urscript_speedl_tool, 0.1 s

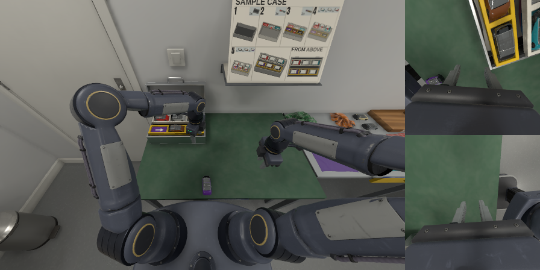R 262 549 272, 0 100 0, 0 0 -100, 30. L -31 567 431, 0 100 0, 44 0 90, 57. Base. Head 0 52. Camera 706, 0 79 61, 100 0 0

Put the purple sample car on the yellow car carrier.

speedl(in_tool([0.000, 0.000, 0.000, 0.00, 0.00, 0.00]), a=5) # right
rq_move(185) # right
speedl(in_tool([-0.082, -0.061, 0.009, 0.01, 0.00, 0.69]), a=5) # left
rq_move(123) # left
set_base([0.000, 0.000, 0.00])
set_head([0.00, 0.00])
